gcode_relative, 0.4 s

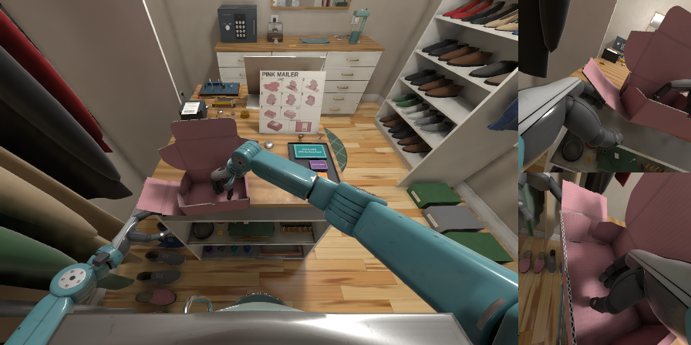R 472 128 21, -20 2 -98, 57 81 -11, 33, tips 15 22 125, 21 71 125, 4 69 125. L 364 306 19, 43 -79 -44, -88 -48 0, 60, tips 15 -9 124, 21 -85 126, 5 -84 125. Base. Head 0 50. Camera 126 0 552, 64 0 -76, 0 -100 0

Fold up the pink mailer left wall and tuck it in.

T1 G91 G1 X0.0 Y0.0 Z0.0 A0.0 B0.0 C0.0 S38.5
T1 M100 (middle) 0.1 1.0 0.1
T2 G91 G1 X12.0 Y-19.8 Z25.3 A10.9 B5.5 C-9.4 S59.7
